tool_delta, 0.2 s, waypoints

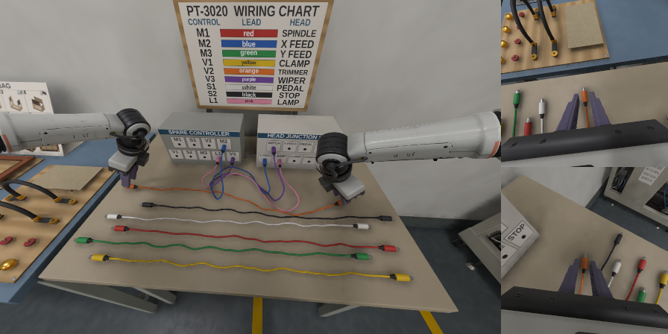R 295 444 322, 47 87 17, 34 0 -94, 26. L -429 443 393, -50 87 3, 6 0 100, 26. Base. Head 3 44. Camera 488, 0 69 72, 100 0 0

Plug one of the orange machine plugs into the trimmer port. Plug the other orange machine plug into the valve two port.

R494501524499500501474 L493499524500500500474 B500500500
